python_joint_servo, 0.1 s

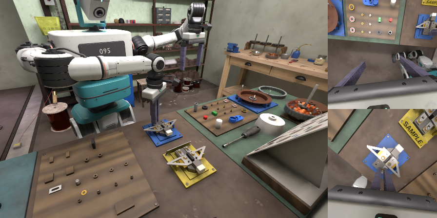R joints 94 0 -94 87 -85 86 -116, 394 78 42, 0 0 -100, 39 -92 0, 10. L joints 146 83 -113 116 -69 115 -143, 316 401 219, 0 0 -100, 0 -100 0, 128. Torso joints 334. Base. Camera 832 -282 444, -62 59 -52, 68 74 2
right.servo_j([1.649, -0.005, -1.649, 1.521, -1.489, 1.499, -2.020])
right.gripper.move(0.010)
left.servo_j([2.540, 1.440, -1.975, 2.023, -1.200, 2.014, -2.500])
left.gripper.move(0.128)
torso.move(0.334)
base.move(0.000, 0.000, 0.000)

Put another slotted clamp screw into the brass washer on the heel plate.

right.servo_j([1.652, -0.005, -1.646, 1.523, -1.487, 1.501, -2.015])
right.gripper.move(0.007)
left.servo_j([2.541, 1.441, -1.975, 2.024, -1.199, 2.015, -2.499])
